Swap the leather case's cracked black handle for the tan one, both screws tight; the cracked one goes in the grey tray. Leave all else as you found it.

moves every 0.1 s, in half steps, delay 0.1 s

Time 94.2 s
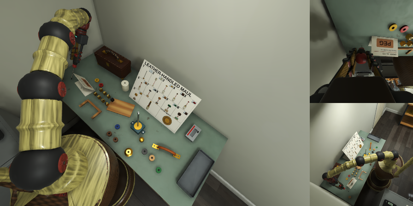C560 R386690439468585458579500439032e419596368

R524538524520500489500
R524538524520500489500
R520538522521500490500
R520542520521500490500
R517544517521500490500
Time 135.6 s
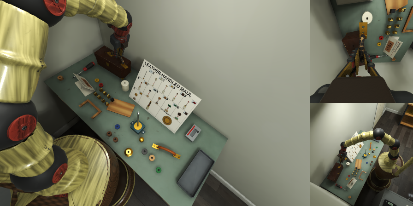C560 R464657418478595524430502429013e450533317

R570484395479520507500
R570488395477522506500
R570490398479522504500
R570492398479524504500
R570494398479524502500
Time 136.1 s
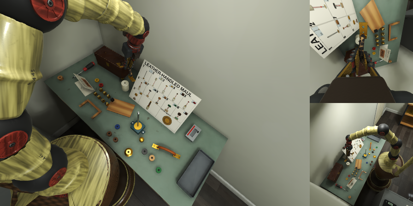C560 R481654393476596513418487445013e456528307

R570496398479524499500
R571498399480526497500
R570500398480526497500
R571502399482528496500
R571504399482528493500
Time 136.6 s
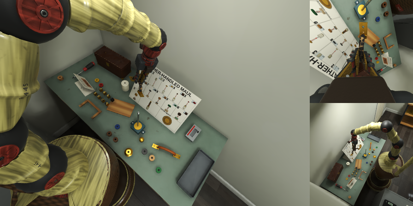C560 R499654368479598503407481467013e460526298

R571506399484528490500
R571506399487528487500
R571506399489528486500
R571508399490528485500
R573510400493528485500
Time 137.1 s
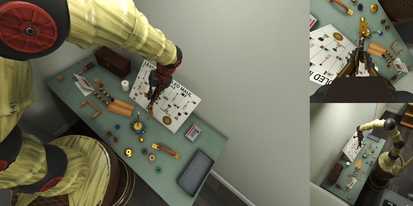C560 R518656343488599498401488493013e463524289

R571512402494528483500
R573512403498528482500
R573512403500528480500
R573514400501528479500
R573516403501528479500
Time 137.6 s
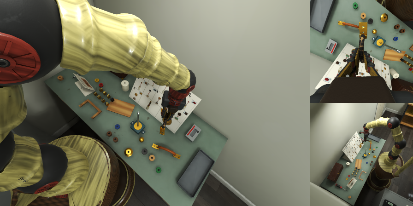C560 R536660319502600499401502517013e465523280

R573520403504526479500
R574522405505526480500
R574524405508526480500
R574526407508524480500
R574528407508524480500
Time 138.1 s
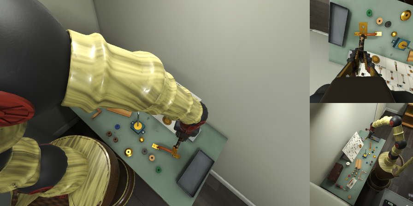C560 R555666296517598504409514539013e470525272

R573534409510522482500
R573538412511522483500
R573544414510520484500
R573554420510518484500
R569564427508516486500
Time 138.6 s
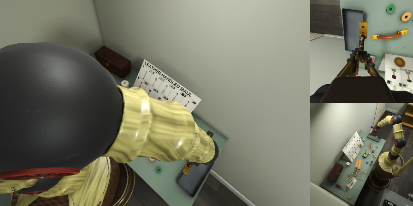C560 R574677275530595509419521556013e483533264

R559572440507514487500
R548574454507512490500
R534570469506510491500
R521558481504506493500
R510538490
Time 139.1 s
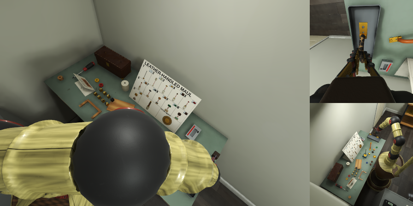C560 R585694265537592511426522564013e493546259

R503520497
R499508499
hold
hold
hold
